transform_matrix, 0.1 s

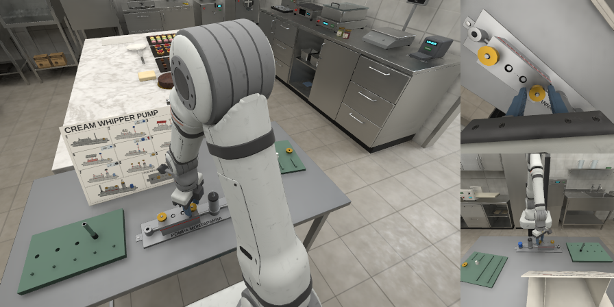R 438 82 78, 1 0 -100, 72 -69 0, 39. Base. Camera 1 119 715, 68 -27 -68, -37 -93 0
matrix: 0.694 0.720 0.006 0.438 0.720 -0.694 -0.001 0.082 0.003 0.004 -1.000 0.078; gripper: 0.039
base: 0.000 0.000 0.000

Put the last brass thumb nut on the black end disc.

matrix: 0.694 0.720 0.006 0.438 0.720 -0.694 -0.001 0.083 0.004 0.005 -1.000 0.087
